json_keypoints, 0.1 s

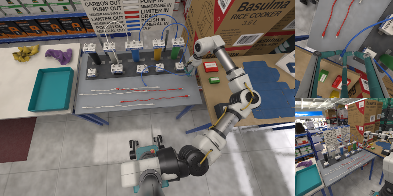R 622 -413 906, 0 -1 -100, 99 -12 0, 6, tips 0 -13 199, 3 6 197, -5 7 197. Base. Camera 159 -18 1736, 35 -5 -93, -16 -99 0
{"arm": {"points": [622.8, -411.8, 1026.4, 609.5, -411.9, 906.5, 635.1, -415.0, 906.4], "thumb": [0.0, -13.0, 198.6], "index": [2.7, 6.1, 196.5], "middle": [-5.0, 6.6, 197.4]}, "base": [0.0, 0.0, 0.000]}

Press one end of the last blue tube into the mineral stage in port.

{"arm": {"points": [622.5, -423.4, 965.6, 603.9, -430.2, 845.8, 639.6, -434.4, 845.9], "thumb": [0.0, 9.3, 189.9], "index": [-14.3, -8.2, 186.5], "middle": [14.6, -8.2, 186.4]}, "base": [-0.1, 0.2, 0.000]}
